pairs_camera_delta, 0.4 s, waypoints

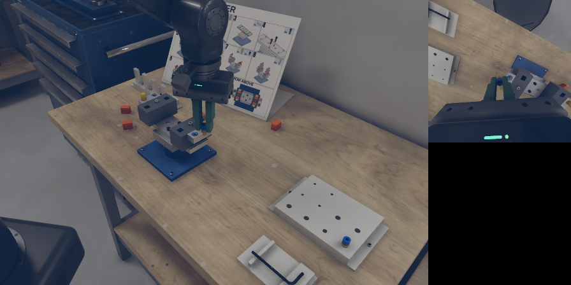R -21 -38 715, 1 78 62, -95 -19 24, 13. Base. Camera 1386, -1 -78 -63

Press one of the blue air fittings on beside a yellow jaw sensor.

position x=-23 y=-7 z=+14 rotation rx=+0.5 ry=-0.3 rz=-0.4 grip=-13 | base forward=+0 left=+0 turn_left=+0.0
